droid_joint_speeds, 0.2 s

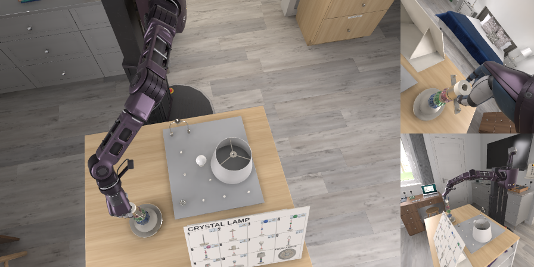R joints 148 74 75 53 -89 -54 -80, 43 -774 282, 0 0 -100, 48 -88 0, 19, tips 13 17 104, 13 61 105, 5 36 62, -8 33 55, -18 33 50. Torso joints 723. Base. Camera 324 -924 1248, -8 42 -91, 99 12 -3

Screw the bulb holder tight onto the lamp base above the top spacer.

[0.07, 0.37, -0.51, -0.68, 0.26, -0.66, -0.21, 0.80, -0.002, -0.007, 0.000, 0.000, 0.000, 0.000, 0.000, 0.000, 0.000, 0.000, 0.000, 0.000, 0.000, 0.000, 0.000, 0.001, 0.000, 0.000, 0.00]
